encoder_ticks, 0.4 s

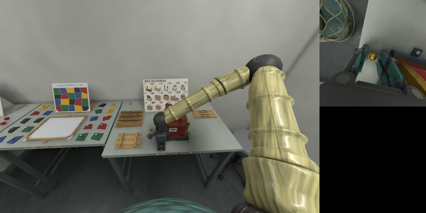R joints 119 40 45 131 -89 -57 4, 535 -140 19, 0 0 -100, 98 -20 0, 34. Torso joints 606. Base. Camera 134 -23 649, 78 -21 -59, -26 -97 0
3400,2500,2562,3543,1037,1399,2096,34,606,0,0,2048

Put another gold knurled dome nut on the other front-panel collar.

3401,2500,2561,3544,1037,1399,2097,0,606,0,0,2048
